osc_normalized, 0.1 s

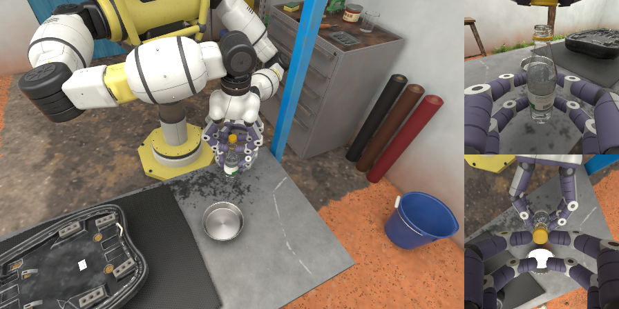R 761 -180 232, 0 0 -100, 75 67 0, 28, tips 29 -29 211, 29 25 211, -29 21 210, -29 -21 210. L 736 -153 90, 54 -78 -31, -82 -57 0, 49, tips 29 37 234, 29 -37 233, -29 -38 233, -29 38 234. Camera 1187 -604 868, -47 47 -75, 67 74 4

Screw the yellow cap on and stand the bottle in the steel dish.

[-0.006, -0.001, -0.012, 0.000, 0.000, 0.000, 0.87, 0.000, 0.000, 0.000, 0.000, 0.000, 0.000, 0.000, 0.000, 0.000, 0.000, 0.000, 0.000, 0.000, 0.000, 0.000, 0.000, 0.000, 0.000, 0.66, 0.000, 0.000, 0.000, 0.000, 0.000, 0.000, 0.000, 0.000, 0.000, 0.000, 0.000, 0.000]
